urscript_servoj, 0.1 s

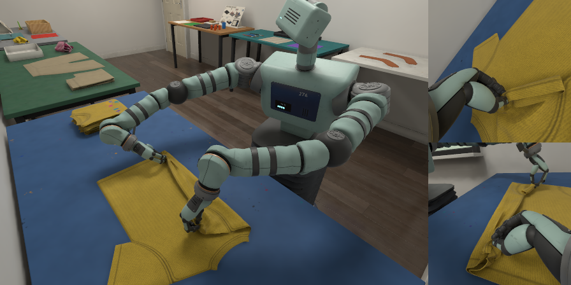R joints 83 53 -81 32 -87 137 68, 536 -319 27, -71 15 -68, 27 96 -7, 0, tips 12 39 102, 18 46 104, 4 47 105. L joints 99 21 -73 50 92 -79 64, 676 -16 30, -20 4 -98, -96 21 20, 0, tips 14 -36 103, 19 -47 105, 4 -44 103. Torso joints 149. Base. Camera 959 270 582, -64 -51 -57, -62 78 0
servoj([1.4545, 0.9232, -1.4127, 0.5510, -1.5139, 2.3898, 1.1799]) # right
rq_move(255) # right
set_thumb([0.012, 0.039, 0.102]) # right
set_index([0.018, 0.046, 0.104]) # right
set_middle([0.004, 0.047, 0.105]) # right
servoj([1.7270, 0.3610, -1.2697, 0.8758, 1.6073, -1.3859, 1.1110]) # left
rq_move(255) # left
set_thumb([0.014, -0.036, 0.103]) # left
set_index([0.019, -0.047, 0.105]) # left
set_middle([0.004, -0.044, 0.103]) # left
set_torso([0.149])
set_base([0.000, 0.000, 0.0000])

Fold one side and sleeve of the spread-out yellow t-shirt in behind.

servoj([1.4614, 0.9065, -1.4298, 0.5133, -1.5247, 2.4168, 1.1457]) # right
set_thumb([0.016, 0.060, 0.090]) # right
set_index([0.016, 0.030, 0.096]) # right
set_middle([0.004, 0.038, 0.100]) # right
servoj([1.7272, 0.3542, -1.2686, 0.8619, 1.6067, -1.3822, 1.1024]) # left
set_thumb([0.016, -0.060, 0.090]) # left
set_index([0.016, -0.028, 0.096]) # left
set_middle([0.004, -0.038, 0.100]) # left
